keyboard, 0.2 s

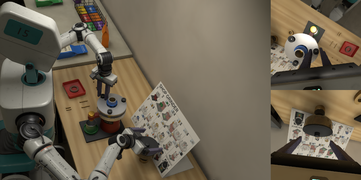R 232 1277 960, 69 53 49, -58 0 81, 128. L -30 1228 1193, -1 100 0, -86 0 51, 34. Base. Camera 1434, 8 70 71, 99 -12 0

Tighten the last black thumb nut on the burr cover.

L> q25
